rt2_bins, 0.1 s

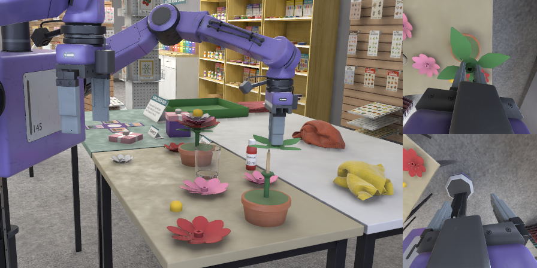R 345 -247 341, 0 0 -100, 0 -100 0, 94. L 632 207 227, 0 0 -100, 28 -96 0, 22. Base. Camera 688 -906 486, -21 95 -22, 97 22 2

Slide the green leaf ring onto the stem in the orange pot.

0 128 128 128 128 128 128 0 129 129 129 128 128 140 206 128 128 128
